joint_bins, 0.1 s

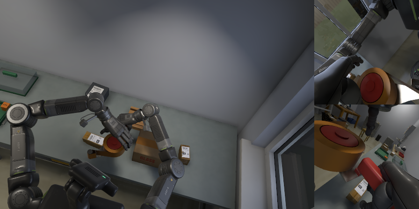R joints 81 16 -55 66 111 -90 -52, 503 4 214, -19 18 -96, -23 95 22, 0, tips 7 15 123, 14 29 75, 4 31 76, -9 27 72, -19 28 70. L joints 115 30 -88 96 136 -69 -44, 392 -2 314, -2 -7 -100, 32 94 -7, 96, tips 15 27 115, 21 -121 115, 4 -121 116, -13 -121 112, -28 -117 93. Torso joints 244. Base. Camera -202 -169 1387, 63 2 -77, 22 -96 16

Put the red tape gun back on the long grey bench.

128 128 127 128 129 129 128 0 128 128 128 128 128 128 128 128 128 128 128 128 128 128 128 125 128 127 131 123 131 128 255 128 128 128 128 128 128 128 128 128 128 128 128 128 128 128 128 128 128 128
